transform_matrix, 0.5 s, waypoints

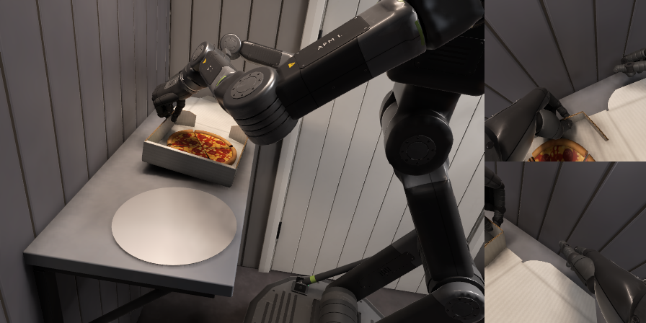R 594 -207 852, 6 24 -97, 94 32 14, 0, tips 65 96 80, 23 80 105, 5 84 111, -13 78 106, -32 69 91. L 554 -12 870, 7 -30 -95, -98 -18 -1, 0, tips 15 -40 124, 16 -53 125, 7 -45 63, -10 -42 57, -22 -41 51. Base. Camera 161 826 1248, 19 -86 -47, -96 -27 12
right matrix: -0.347 0.936 0.064 0.594 0.915 0.323 0.241 -0.207 0.205 0.142 -0.968 0.852; gripper: 0.000; thumb: 0.065 0.096 0.080; index: 0.023 0.080 0.105; middle: 0.005 0.084 0.111; ring: -0.013 0.078 0.106; little: -0.032 0.069 0.091
left matrix: 0.168 -0.984 0.067 0.554 -0.937 -0.180 -0.299 -0.012 0.306 -0.012 -0.952 0.870; gripper: 0.000; thumb: 0.015 -0.040 0.124; index: 0.016 -0.053 0.125; middle: 0.007 -0.045 0.063; ring: -0.010 -0.042 0.057; little: -0.022 -0.041 0.051
base: 0.000 0.000 0.000

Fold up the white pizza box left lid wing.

right matrix: -0.299 0.951 0.075 0.600 0.932 0.274 0.238 -0.210 0.206 0.141 -0.968 0.803; thumb: 0.064 0.096 0.079; index: 0.023 0.081 0.105; little: -0.032 0.069 0.092
left matrix: 0.159 -0.985 0.065 0.555 -0.938 -0.171 -0.301 -0.012 0.308 -0.013 -0.951 0.871; thumb: 0.016 -0.050 0.120; index: 0.018 -0.042 0.121; ring: -0.010 -0.041 0.057; little: -0.021 -0.041 0.052
